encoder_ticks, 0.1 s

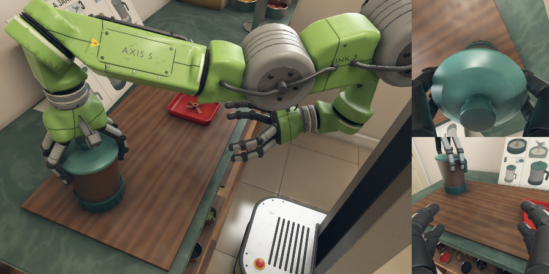R joints -83 -40 77 32 77 68 -3, 342 182 110, 90 35 -27, 37 -93 1, 118, tips 18 -67 147, 18 67 147, -18 67 147, -18 -66 147. L joints 22 20 39 43 46 -128 -99, 568 394 123, 0 -1 -100, 54 84 -1, 87, tips 19 51 146, 18 -52 146, -18 -52 146, -18 50 146. Torso joints 836. Base. Camera 262 664 568, 20 -67 -71, -93 -35 7
1104,1588,2925,2413,2919,2827,2011,118,18,-67,147,18,67,147,-18,67,147,-18,-66,147,2297,2275,2488,2542,2571,590,923,87,19,51,146,18,-52,146,-18,-52,146,-18,50,146,836,0,0,2048

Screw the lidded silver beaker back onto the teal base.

1104,1588,2926,2413,2919,2827,2011,118,18,-68,147,18,67,147,-18,67,147,-18,-66,147,2297,2272,2488,2544,2569,592,923,73,19,41,146,18,-36,145,-18,-35,145,-18,34,145,836,0,0,2048
